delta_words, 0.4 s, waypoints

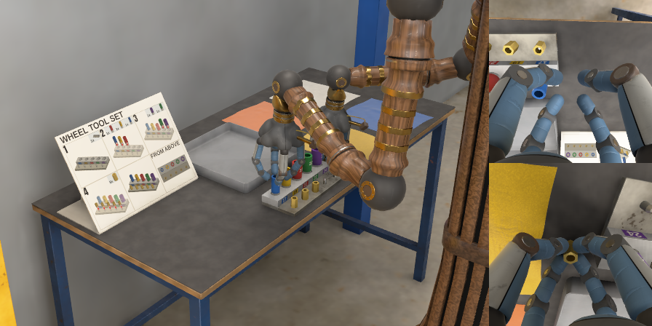R 273 1131 2169, -8 100 4, -95 -6 -29, 15, tips 0 -17 178, 17 0 178, 0 17 178, -17 0 178. L 91 1023 1841, -8 100 4, 13 5 -99, 36, tips 0 28 179, 28 0 179, 0 -28 179, -28 0 179. Base. Camera 1166, 0 47 88, 100 0 0

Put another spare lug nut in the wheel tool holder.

R right 4 up 46 near 5 tipaway 0 close 15t500509495i486499492m500488493r514500493 L right 0 close 1t500500500i500500500m500500500r500500500 B500500500
